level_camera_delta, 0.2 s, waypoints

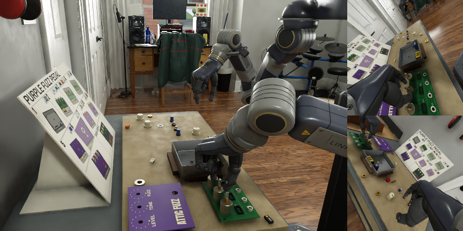R 113 272 928, -2 100 -1, -82 -2 -58, 31, tips 15 15 124, 15 79 125, 6 43 74, -10 40 66, -22 39 59. L 104 328 499, -1 100 3, 50 3 -87, 16, tips 15 -25 125, 15 -68 126, 6 -43 74, -10 -40 66, -21 -39 60. Base. Camera 405, 0 34 94, 100 -1 0

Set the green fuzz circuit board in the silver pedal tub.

R500500500500500500499t499500500i500500500m500500500r500500500l500500500 L500516500500499501499t500500500i500500500m500500500r500500500l500501500 B499500500
